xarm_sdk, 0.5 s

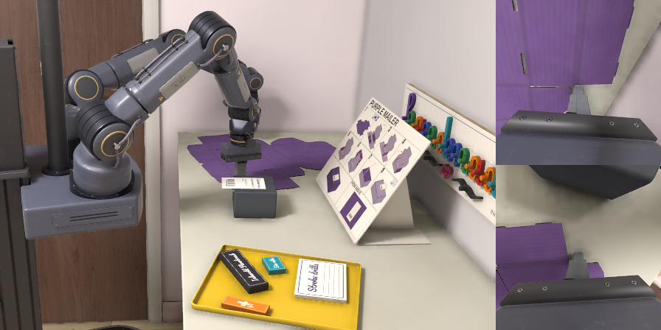R 476 -44 862, 1 0 -100, -100 -2 -1, 0. L 654 360 864, 0 18 -98, -2 98 18, 0. Base. Camera -141 -1544 1518, 37 86 -35, 93 -38 4
right.set_servo_cartesian([475.9, -43.7, 862.0, -179.7, 0.0, -89.1])
right.set_gripper_position(0)
left.set_servo_cartesian([654.2, 360.4, 863.5, 169.9, 0.4, -179.1])
left.set_gripper_position(0)
base.move(0.0, 0.0, 0.0)

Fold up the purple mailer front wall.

right.set_servo_cartesian([458.9, -58.8, 859.5, -179.9, -0.3, -84.1])
left.set_servo_cartesian([593.2, 351.7, 861.4, 170.0, -0.2, -173.9])
base.move(-0.2, -0.1, 0.0)
